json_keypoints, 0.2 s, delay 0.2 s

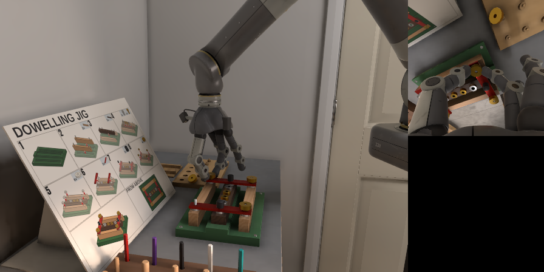R 547 -181 943, -3 1 -100, -81 -59 1, 19, tips 0 -22 175, 30 95 176, 0 20 178, -30 99 175. Base. Camera 743 673 1243, -20 -95 -23, -98 20 2
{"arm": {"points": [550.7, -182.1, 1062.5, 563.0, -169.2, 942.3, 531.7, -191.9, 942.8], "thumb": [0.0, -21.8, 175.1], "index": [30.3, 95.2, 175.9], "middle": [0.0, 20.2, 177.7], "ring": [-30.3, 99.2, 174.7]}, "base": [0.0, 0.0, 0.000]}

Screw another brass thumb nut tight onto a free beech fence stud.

{"arm": {"points": [550.7, -182.2, 1064.4, 557.7, -173.2, 944.3, 537.1, -188.0, 944.6], "thumb": [0.0, -19.4, 174.2], "index": [30.3, 94.8, 176.1], "middle": [0.0, 15.7, 176.3], "ring": [-30.3, 94.9, 175.8]}}
